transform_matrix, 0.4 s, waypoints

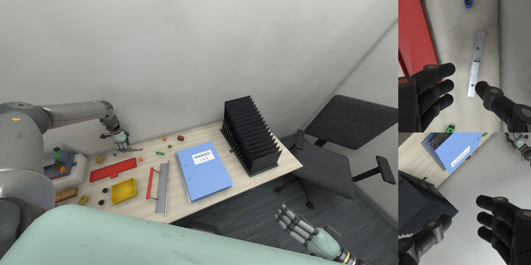R 272 -275 240, 68 69 -26, -41 65 64, 32, tips 0 -26 145, 23 23 147, 0 24 147, -23 24 146. L 519 555 88, -2 3 -100, 95 31 -1, 26, tips 0 23 145, 23 -21 146, 0 -21 146, -23 -21 146. Base. Head 10 50. Camera 129 14 796, 63 11 -77, 17 -98 0
right matrix: -0.610 -0.411 0.677 0.272 0.323 0.652 0.686 -0.275 -0.723 0.638 -0.265 0.240; gripper: 0.032; thumb: 0.000 -0.026 0.145; index: 0.023 0.023 0.147; middle: 0.000 0.024 0.147; ring: -0.023 0.024 0.146
left matrix: -0.310 0.951 -0.018 0.519 0.950 0.311 0.027 0.555 0.031 -0.009 -0.999 0.088; gripper: 0.026; thumb: 0.000 0.023 0.145; index: 0.023 -0.021 0.146; middle: 0.000 -0.021 0.146; ring: -0.023 -0.021 0.146
base: 0.000 0.000 0.000
head: 0.176 0.872

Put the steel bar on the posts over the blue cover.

right matrix: -0.610 -0.411 0.677 0.272 0.323 0.651 0.686 -0.275 -0.723 0.638 -0.265 0.240; index: 0.023 0.023 0.146; middle: 0.000 0.023 0.147
left matrix: -0.265 0.964 -0.008 0.522 0.964 0.265 0.016 0.561 0.017 -0.003 -1.000 0.070; gripper: 0.027; thumb: 0.000 0.022 0.144
